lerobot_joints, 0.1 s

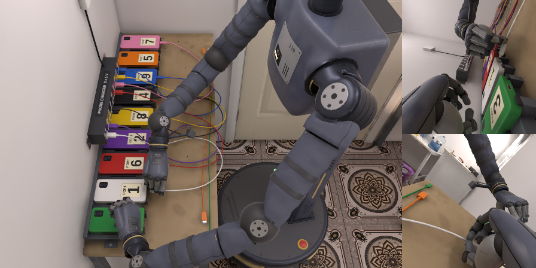R joints 28 8 -49 73 73 -41 -60, 499 119 26, 13 39 -91, 18 89 41, 0, tips 17 40 107, 19 53 109, 7 44 67, -10 42 60, -22 40 54. L joints 44 29 -48 40 137 -70 -148, 636 183 77, 55 -56 -62, 32 83 -46, 0, tips 17 -36 106, 18 -58 108, 6 -43 74, -10 -40 66, -21 -39 60. Torso joints 820. Base. Camera 496 696 1144, -12 -56 -82, -98 21 0
{"right_j1.pos": 27.8, "right_j2.pos": 8.0, "right_j3.pos": -49.0, "right_j4.pos": 73.2, "right_j5.pos": 73.1, "right_j6.pos": -41.0, "right_j7.pos": -59.9, "right_grip.pos": 0, "right_thumb_x.pos": 17.2, "right_thumb_y.pos": 39.7, "right_thumb_z.pos": 107.4, "right_index_x.pos": 18.8, "right_index_y.pos": 53.4, "right_index_z.pos": 108.9, "right_middle_x.pos": 6.7, "right_middle_y.pos": 44.0, "right_middle_z.pos": 67.3, "right_ring_x.pos": -9.7, "right_ring_y.pos": 41.8, "right_ring_z.pos": 59.6, "right_little_x.pos": -21.7, "right_little_y.pos": 40.1, "right_little_z.pos": 54.0, "left_j1.pos": 44.4, "left_j2.pos": 29.3, "left_j3.pos": -48.0, "left_j4.pos": 39.5, "left_j5.pos": 137.3, "left_j6.pos": -70.1, "left_j7.pos": -148.3, "left_grip.pos": 0, "left_thumb_x.pos": 17.3, "left_thumb_y.pos": -36.0, "left_thumb_z.pos": 106.2, "left_index_x.pos": 18.4, "left_index_y.pos": -58.3, "left_index_z.pos": 108.1, "left_middle_x.pos": 6.4, "left_middle_y.pos": -43.4, "left_middle_z.pos": 73.8, "left_ring_x.pos": -10.0, "left_ring_y.pos": -40.2, "left_ring_z.pos": 66.3, "left_little_x.pos": -21.0, "left_little_y.pos": -38.9, "left_little_z.pos": 59.7, "t1.pos": 819.6, "forward.pos": 0.0, "left.pos": 0.0, "turn_left.pos": 0.0}

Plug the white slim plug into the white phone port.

{"right_j1.pos": 28.3, "right_j2.pos": 7.5, "right_j3.pos": -48.7, "right_j4.pos": 71.3, "right_j5.pos": 74.3, "right_j6.pos": -40.9, "right_j7.pos": -61.8, "right_grip.pos": 0, "right_thumb_x.pos": 17.6, "right_thumb_y.pos": 43.9, "right_thumb_z.pos": 105.1, "right_index_x.pos": 20.0, "right_index_y.pos": 49.1, "right_index_z.pos": 106.5, "right_middle_x.pos": 6.7, "right_middle_y.pos": 44.4, "right_middle_z.pos": 67.7, "right_ring_x.pos": -9.8, "right_ring_y.pos": 41.8, "right_ring_z.pos": 59.7, "right_little_x.pos": -20.9, "right_little_y.pos": 40.6, "right_little_z.pos": 53.5, "left_j1.pos": 44.8, "left_j2.pos": 28.8, "left_j3.pos": -48.0, "left_j4.pos": 38.0, "left_j5.pos": 137.0, "left_j6.pos": -70.3, "left_j7.pos": -148.8, "left_grip.pos": 0, "left_thumb_x.pos": 17.2, "left_thumb_y.pos": -36.1, "left_thumb_z.pos": 106.2, "left_index_x.pos": 18.4, "left_index_y.pos": -58.6, "left_index_z.pos": 107.8, "left_middle_x.pos": 6.3, "left_middle_y.pos": -43.9, "left_middle_z.pos": 74.4, "left_ring_x.pos": -10.2, "left_ring_y.pos": -40.6, "left_ring_z.pos": 65.4, "left_little_x.pos": -20.6, "left_little_y.pos": -38.8, "left_little_z.pos": 59.8, "t1.pos": 819.6, "forward.pos": 0.0, "left.pos": 0.0, "turn_left.pos": 0.0}
